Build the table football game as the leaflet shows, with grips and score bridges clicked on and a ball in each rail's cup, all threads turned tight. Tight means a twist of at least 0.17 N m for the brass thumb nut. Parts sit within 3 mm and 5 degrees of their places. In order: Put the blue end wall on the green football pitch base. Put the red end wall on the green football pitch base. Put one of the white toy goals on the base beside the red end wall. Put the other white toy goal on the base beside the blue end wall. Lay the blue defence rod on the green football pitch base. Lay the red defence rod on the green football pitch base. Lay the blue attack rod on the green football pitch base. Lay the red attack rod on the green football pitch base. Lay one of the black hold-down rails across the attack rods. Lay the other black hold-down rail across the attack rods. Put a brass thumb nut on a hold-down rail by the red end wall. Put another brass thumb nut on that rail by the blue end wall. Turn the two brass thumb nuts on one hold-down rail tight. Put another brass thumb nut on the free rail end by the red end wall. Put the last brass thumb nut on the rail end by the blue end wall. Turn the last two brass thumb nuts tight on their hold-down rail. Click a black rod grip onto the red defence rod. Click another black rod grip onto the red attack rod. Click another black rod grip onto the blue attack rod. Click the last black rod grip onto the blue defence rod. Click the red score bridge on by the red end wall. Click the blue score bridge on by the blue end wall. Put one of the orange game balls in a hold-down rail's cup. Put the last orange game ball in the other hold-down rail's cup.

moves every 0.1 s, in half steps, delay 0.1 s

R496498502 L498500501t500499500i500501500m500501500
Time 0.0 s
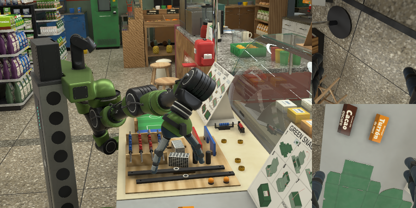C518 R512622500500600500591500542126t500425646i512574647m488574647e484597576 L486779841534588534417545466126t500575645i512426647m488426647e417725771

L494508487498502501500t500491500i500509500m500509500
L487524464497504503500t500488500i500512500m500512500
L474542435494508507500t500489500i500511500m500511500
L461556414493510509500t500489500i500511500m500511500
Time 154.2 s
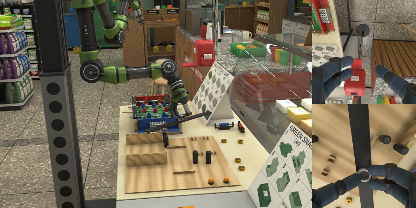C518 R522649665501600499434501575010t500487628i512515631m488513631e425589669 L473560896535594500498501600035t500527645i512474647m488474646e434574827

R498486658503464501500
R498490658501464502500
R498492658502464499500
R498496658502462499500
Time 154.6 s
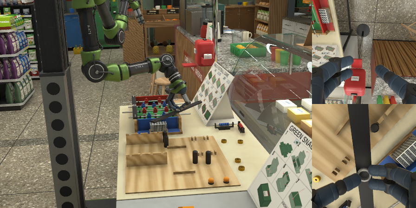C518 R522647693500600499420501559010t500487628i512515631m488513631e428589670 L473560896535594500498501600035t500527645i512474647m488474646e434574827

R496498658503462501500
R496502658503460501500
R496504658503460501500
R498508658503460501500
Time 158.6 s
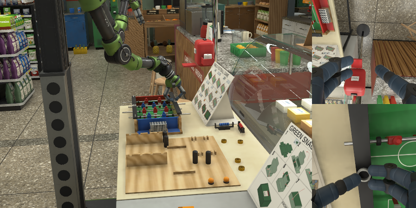C518 R520662772505600500401505490009t500487628i512514630m488513630e451578705 L473560896535594500498501600035t500527645i512474647m488474646e434574827

R499508498
R499508498
R497508497
hold
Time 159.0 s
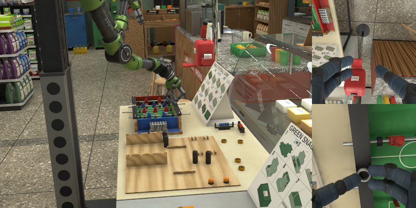C518 R520664772505600500401505490009t500487628i512514630m488513630e452578705 L473560896535594500498501600035t500527645i512474647m488474646e434574827

hold
hold
Rt500510494m500492496
Rt500508495i500494497m500494496
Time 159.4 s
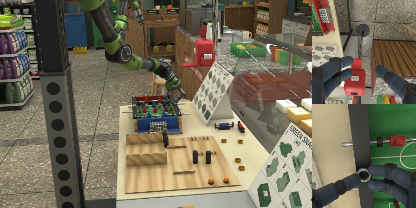C518 R520664772505600500401505490009t500487628i512514630m488513630e452577705 L473560896535594500498501600035t500527645i512474647m488474646e434574827

Rt500503498i500498499m500497499
Rt500499500i500501500m500501500
R499498498t500498500i500502500m500502500
Rt500496500i500504500m500504500
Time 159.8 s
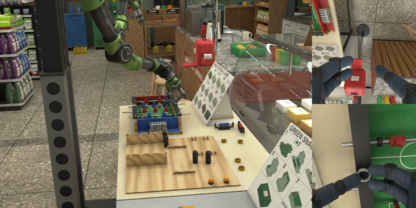C518 R520664772505600500401505490010t500487628i512514630m488513631e452577705 L473560896535594500498501600035t500527645i512474647m488474646e434574827

Rt500493500i500507500m500508500
Rt500493501m500507500
Rt500494501m500505500
hold
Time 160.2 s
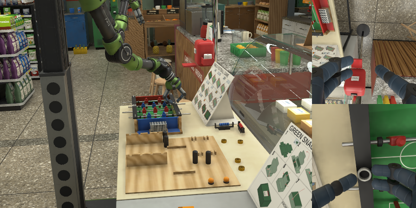C518 R520664772505600500401505490022t500480629i512520630m488519631e452577706 L473560896535594500498501600035t500527645i512474647m488474646e434574827

hold
hold
hold
hold
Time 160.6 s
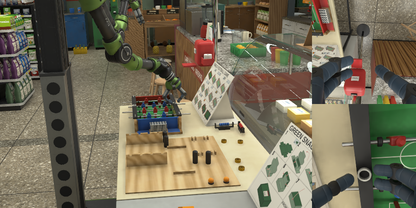C518 R520664772505600500401505490027t500477629i512522631m488521631e452577706 L473560896535594500498501600035t500527645i512474647m488474646e434574827

R500480489500502500500
R504460479500504500500
R515444448501510502500
R526440419501516502500t500497500i500503500m500503500
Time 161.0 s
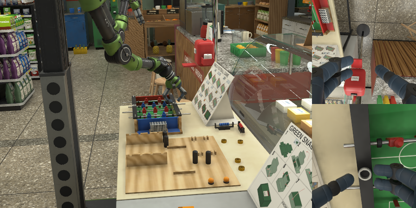C518 R521661771505600500401505491028t500477629i512522631m488522631e451579704 L473560896535594500498501600035t500527645i512474647m488474646e434574827

R537440388501522502500
R544440370499524503500t500498500
R547444358500524504500
R550448354500524504500
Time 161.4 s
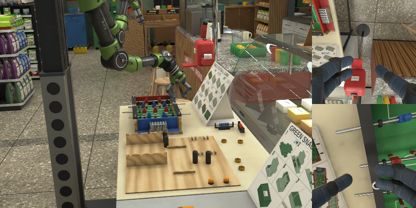C518 R527651753504600500400504503033t500474629i512524631m488524631e447583693 L473560896535594500498501600035t500527645i512474647m488474646e434574827

R550452354499524503500
R550454354499526503500
R552458353499526503500
R551460351501526502500
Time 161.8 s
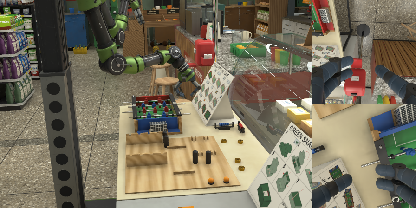C518 R537642728501600500402501518033t500474629i512525631m488524631e446585683 L473560896535594500498501600035t500527645i512474647m488474646e434574827

R551462351501524502500
R551462351499524503500
R553464351499524503500
R553464351499526503500
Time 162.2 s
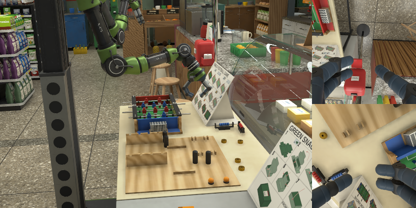C518 R546635702500600501406499533033t500474629i512525631m488524631e449585678 L473560896535594500498501600035t500527645i512474647m488474646e434574827

R553466351501526502500
R553466351501526502500
R551466351501524502500
R551466350501524502500
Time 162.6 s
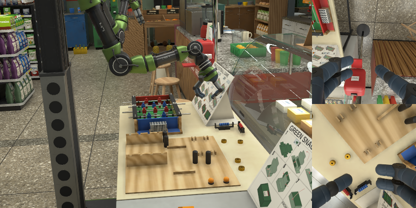C518 R557629675498600502412497548033t500474629i512525631m488524631e457583673 L473560896535594500498501600035t500527645i512474647m488474646e434574827

R553466351500524500500
R552466349498524501500
R551466351501524502500
R551466351501524502500
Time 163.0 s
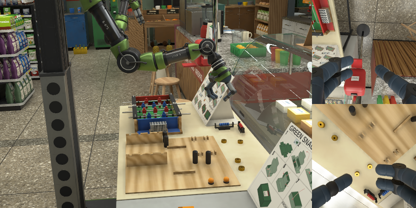C518 R567623649497600503420496560033t500474629i512525631m488524631e469578665 L473560896535594500498501600035t500527645i512474647m488474646e434574827

R549466357501524502500
R547466362500522500500
R539468379500518500500
R533472399500514500500
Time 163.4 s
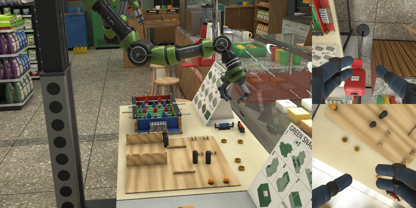C518 R577618623496600505430494571033t500474629i512525631m488524631e483567654 L473560896535594500498501600035t500527645i512474647m488474646e434574827

R524476424500510500500
R517482445499508498500
R510488467
R503494486
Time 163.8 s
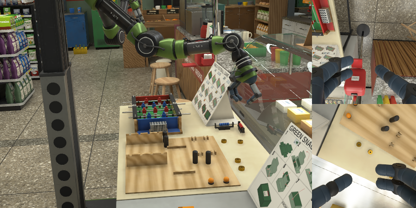C518 R582614608496600505436493576033t500474629i512525631m488524631e491557646 L473560896535594500498501600035t500527645i512474647m488474646e434574827

hold
hold
hold
hold
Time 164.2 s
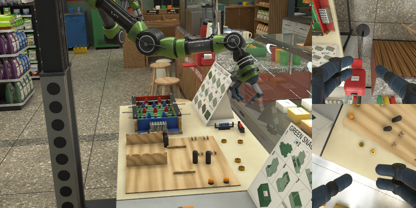C518 R583613606496600505436494577033t500474629i512525631m488524631e492556645 L473560896535594500498501600035t500527645i512474647m488474646e434574827

hold
R496500502
hold
hold
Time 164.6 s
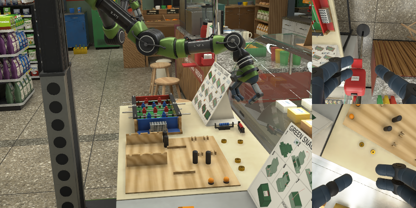C518 R583613606496600505436494577033t500474629i512525631m488524631e492557645 L473560896535594500498501600035t500527645i512474647m488474646e434574827

hold
hold
R497502499 L497500499
R497508499e506504499 L497508499e502508499
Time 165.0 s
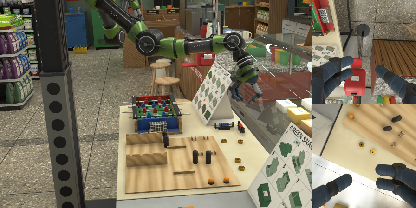C518 R583613606496600505436494577033t500474629i512525631m488524631e492557646 L473560896535594500498501600035t500527645i512474647m488474646e434574827

R497518499e506514499 L497518499e502520499
R497528499e504528500 L497530499e503532501
R497540499e504536500 L497540499e503542501
R497550499e504542500 L497548499e501548497
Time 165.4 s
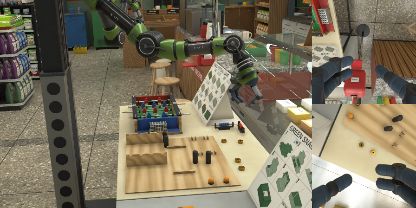C518 R583616606496600505436494577033t500474629i512525631m488524631e492559646 L473563896535594500498501600035t500527645i512474647m488474646e434577827

R497558499e504542500 L497558499e499552492
R497554499500500500500e504542500 L497554499e499550494
R497550499e504542500 L497550499e501550497
R497546499e504544500 L497546499e503548501
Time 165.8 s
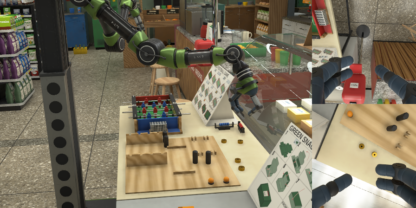C518 R583626606496600505436494577033t500474629i512525631m488524631e492568646 L473573896535594500498501600035t500527645i512474647m488474646e433586826

R497544499e504546500 L497544499e503548501
R497546499e504546500 L497546499e503548501
R497548499e504546500 L497548499e502550499
R497548499e504546500 L497548499e503550501
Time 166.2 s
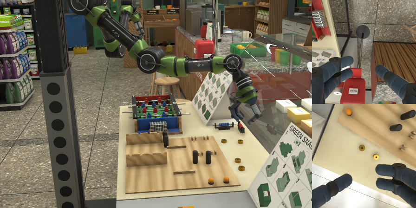C518 R583635606496600505436494577033t500474629i512525631m488524631e492576646 L473582896535594500498501600035t500527645i512474647m488474646e433594826

R497548499e504546500 L497548499e502550499
R497546499e504546500 L497546499e503548501
R497546499e504546500 L497546499e503548501
R497548499e504546500 L499548498e502550499
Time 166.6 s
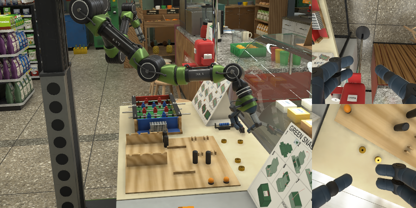C518 R583644606496600505436494577033t500474629i512525631m488524631e492585645 L473591896535594500498501600035t500527645i512474647m488474646e433603826

R498548501e504546500 L499546498e503550501
R498548501e504546500 L497548499e502550499
R498550501e503546501 L497550499e502550499
R497546499e502546499 L497548499e502548499
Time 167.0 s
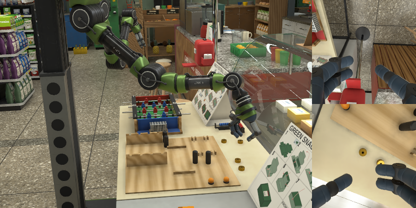C518 R583653606496600505436494577033t500474629i512525631m488524631e492594646 L473599896535594500498501600035t500527645i512474647m488474646e434612826

R497546499e502546499 L497546499e503548501
R497548499e504546498 L497548499e503548501
R497548499e504546498 L497546499e503550501
R497548499e504546498 L497548499e502550499
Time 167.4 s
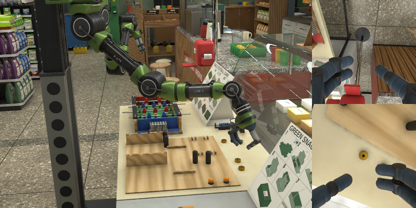C518 R583661606496600505436494577033t500474629i512525631m488524631e492603646 L473608896535594500498501600035t500527645i512474647m488474646e434621826

R497546499e502546499 L497546499e503548501
R497546499e503546501 L497548499e502548499
R497546499e503546501 L497546499e503548501
R497542499e503546501 L497540499e504546505
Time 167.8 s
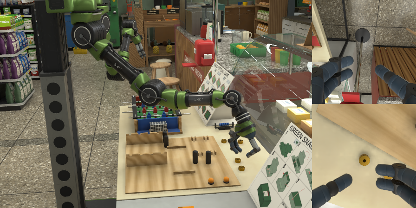C518 R583670606496600505436494577033t500474629i512525631m488524631e492612646 L473617896535594500498501600035t500527645i512474647m488474646e433630826

R498532501e503544501 L497532499e506540508
R498520501e503530501 L499520498e505528507
R498510501 L499510498
hold
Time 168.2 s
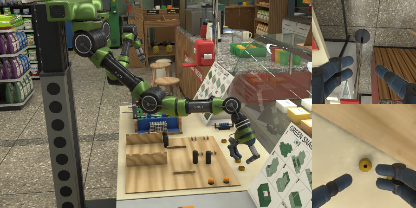C518 R583677606496600505436494577033t500474629i512525631m488524631e492620646 L473624896535594500498501600035t500527645i512474647m488474646e434637827

L497502499
hold
R497500499
hold
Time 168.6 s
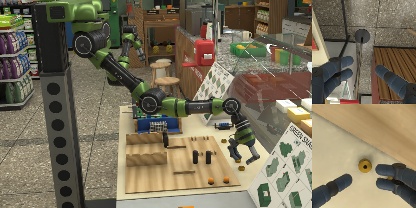C518 R583677606496600505436494577033t500474629i512525631m488524631e492620646 L473624896535594500498501600035t500527645i512474647m488474646e434638827

hold
hold
hold
hold
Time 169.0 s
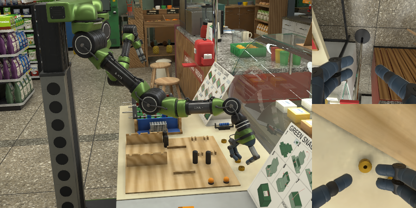C518 R583677606496600505436494577033t500474629i512525631m488524631e492620646 L473624896535594500498501600035t500527645i512474647m488474646e434638827

hold
hold
hold
R497512499
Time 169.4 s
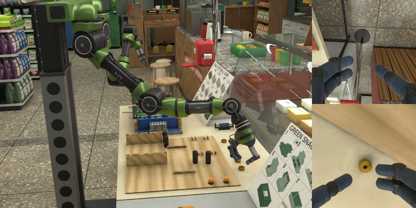C518 R583677606496600505436494577033t500474629i512525631m488524631e492620646 L473624896535594500498501600035t500527645i512474647m488474646e434638827

R496524500
R496534500
R496536500t500504500i500496500m500496500
R496534500t500505500i500495500m500495500
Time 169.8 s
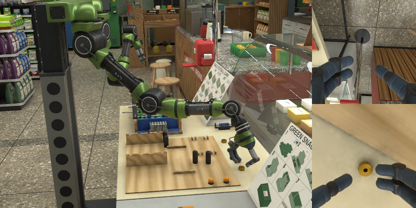C518 R582681606496600505436494577033t500474629i512525631m488524631e492621646 L473624896535594500498501600035t500527645i512474647m488474646e434638827

R496526502t500505500i500495500m500495500
R498514501t500505500i500495500m500495500
Rt500505500i500495500m500495500
Rt500505500i500495500m500495500
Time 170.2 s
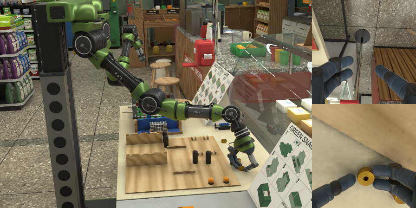C518 R582686607496600505436494577022t500480629i512519631m488519631e492621646 L473624896535594500498501600035t500527645i512474647m488474646e434638827

R497500499t500505500i500495500m500495500
Rt500501499i500499499m500499499
Rt500503498i500497498m500497498
Rt500506496i500495497m500496497
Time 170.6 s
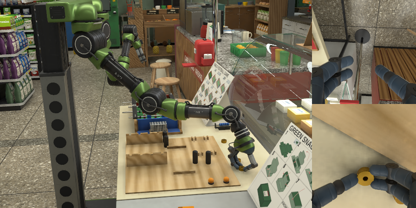C518 R582686607496600505436494577016t500483630i512516631m488516631e492620646 L473624896535594500498501600035t500527645i512474647m488474646e434638827

Rm500495497 L497498499
Rt500507497
Rt500506497
hold
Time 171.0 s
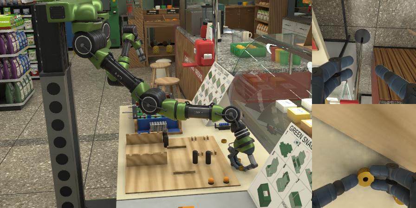C518 R582686607496600505436494577015t500484628i512516630m488516630e492620646 L473624896535594500498501600035t500527645i512474647m488474646e434638827

R498496501i500494498m500494498
R494480507
R492462521500496500500
R483450551500490500500
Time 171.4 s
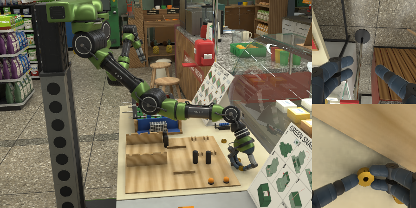C518 R582685607496600505436494577015t500484628i512516631m488516631e491621646 L473624896535594500498501600035t500527645i512474647m488474646e434638827

R474446585500486500500
R463450616500482500500
R458452636500480500500
R455458644501480502500
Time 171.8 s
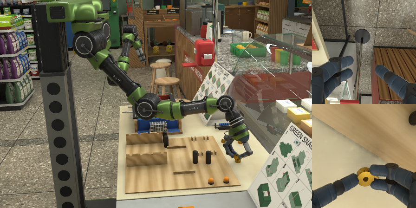C518 R578676620496600504431494572015t500484628i512516631m488516631e485629653 L473624896535594500498501600035t500527645i512474647m488474646e434638827

R454460646501480502500
R453464649501480502500
R453466649501480502500
R453468649501480502500
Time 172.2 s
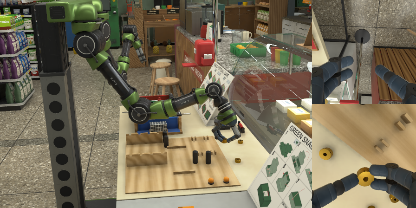C518 R570669646496600503422495563015t500484628i512516631m488516631e476637664 L473624896535594500498501600035t500527645i512474647m488474646e434638827

R454470651501480502500
R454472651501480502500
R454474651503482501500
R454476651503482501500
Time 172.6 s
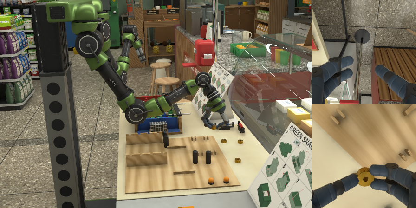C518 R562664673495600502415495553015t500484628i512516631m488516631e470641673 L473624896535594500498501600035t500527645i512474647m488474646e434638827

R453478649503482501500
R453478649501480502500
R453480649501480502500t500505498i500494496m500494496
R454480651500480500500
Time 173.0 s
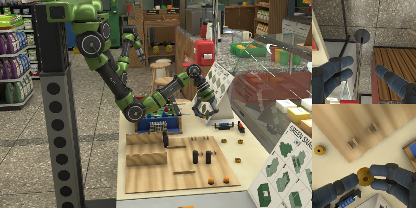C518 R553660700495600502410494543015t500484628i512516631m488516631e467642683 L473624896535594500498501600035t500527645i512474647m488474646e434638827

R454482651502482499500
R453482649503482501500
R453484649503482501500
R453486649503482501500
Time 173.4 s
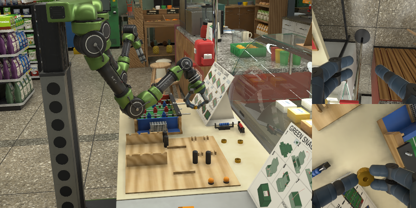C518 R545657727494600501405494532015t500484629i512516630m488516631e465640693 L473624896535594500498501600035t500527645i512474647m488474646e434638827

R453488649500482500500
R453490649500480500500
R451492650502480499500
R451494650503482501500
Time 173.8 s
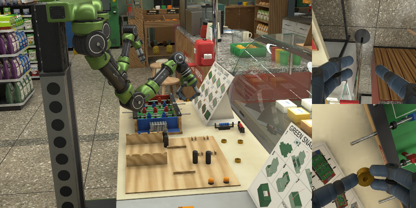C518 R536655754494600500402494520015t500484629i512516630m488516631e465636706 L473624896535594500498501600035t500527645i512474647m488474646e434638827

R451494650503482501500
R453498649502480499500
R453502649502480499500
R455506644502480499500
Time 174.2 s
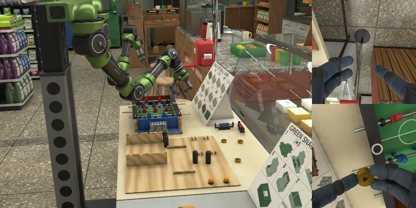C518 R528654781494600500401494509015t500484629i512516630m488516631e464628719 L473624896535594500498501600035t500527645i512474647m488474646e434638827

R458508634502482499500
R463512616502484499500
R469516594502486499500
R477520569503490501500
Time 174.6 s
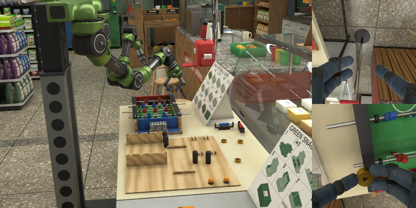C518 R520656806494600498400494497015t500484629i512516630m488516631e462616733 L473624896535594500498501600035t500527645i512474647m488474646e434638827

R484520544504492500500
R492512521
R494504507502498499500
hold
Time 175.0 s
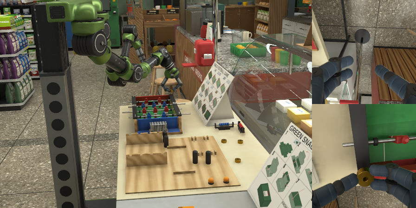C518 R517660816493600499401493492015t500484629i512516630m488516631e462610739 L473624896535594500498501600035t500527645i512474647m488474646e434638827

hold
hold
hold
hold
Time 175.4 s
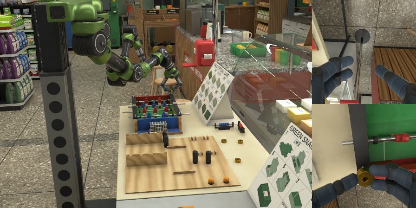C518 R516660817494600499401494492015t500484629i512516630m488516631e462610739 L473624896535594500498501600035t500527645i512474647m488474646e434638827

R500498496
hold
hold
hold
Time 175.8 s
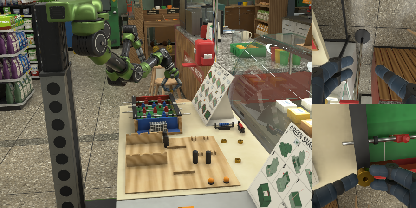C518 R517660817494600499401494492015t500484629i512516630m488516631e462610739 L473624896535594500498501600035t500527645i512474647m488474646e434638827

hold
hold
hold
R498500496
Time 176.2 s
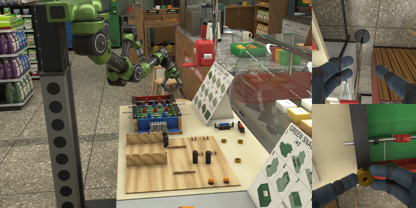C518 R517660817494600499401494492015t500484629i512516630m488516631e462610739 L473624896535594500498501600035t500527645i512474647m488474646e434638827

R498504496
R497510497
R497512497
R497512497
